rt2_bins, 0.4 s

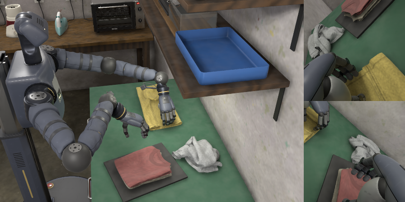R 438 -229 944, 0 -1 -100, 100 1 0, 52, tips 15 13 125, 21 81 125, 4 81 125, -13 81 121, -28 83 110. L 621 -18 826, 0 0 -100, -1 100 0, 37, tips 15 -21 124, 21 -73 125, 4 -73 125, -12 -73 121, -28 -75 109. Base. Camera 297 -1311 1856, 16 81 -56, 98 -21 -2

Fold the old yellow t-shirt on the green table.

0 128 128 128 128 128 128 115 128 128 128 128 128 128 128 128 128 128 128 128 128 128 128 128 128 118 128 128 128 157 128 128 128 128 128 128 128 128 128 128 128 128 128 128 128 128 128 128
